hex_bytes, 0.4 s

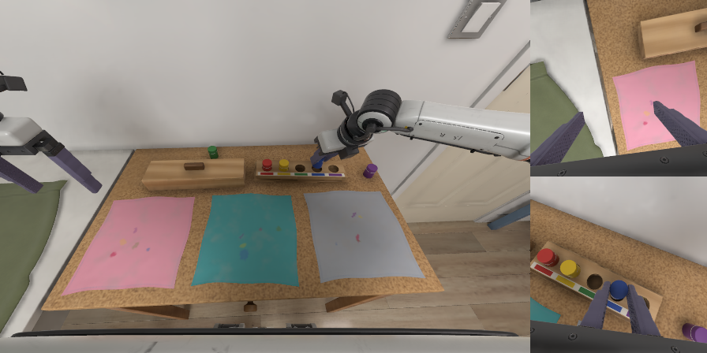R 174 420 425, -14 89 43, 96 1 29, 31. L -459 341 256, 0 100 0, 100 0 0, 128. Base. Head 0 50. Camera 1295, 0 77 64, 100 0 0

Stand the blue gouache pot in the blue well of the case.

7D2800811800800800C75800800800800800800000800800800800800
